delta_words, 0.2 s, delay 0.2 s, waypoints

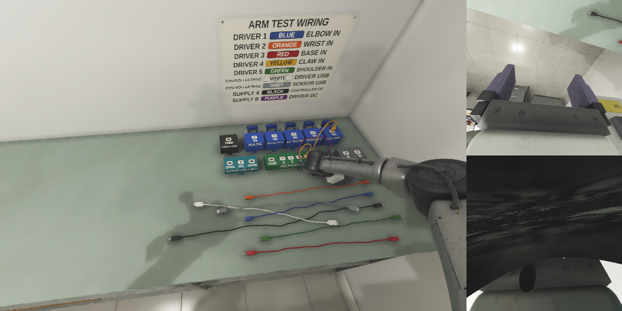R 457 626 384, 88 47 -5, 6 0 100, 12. L -386 253 10, 0 100 0, 98 0 17, 94. Base. Head -10 52. Camera 1472, 0 79 62, 100 0 0

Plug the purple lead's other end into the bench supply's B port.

R right 2 up 33 away 1 tipaway 3 cw 3 tipleft 4 close 12 L right 0 B501500500 E504500
